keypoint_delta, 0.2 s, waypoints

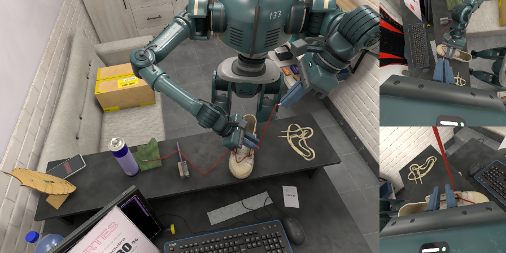R 163 696 452, 76 65 -11, -26 14 -96, 14. L 203 448 413, -47 88 -2, 15 10 98, 2. Base. Camera 785, -7 79 61, 100 9 0

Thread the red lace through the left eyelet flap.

R500501500498500496501499504 L489445508525511476527509486
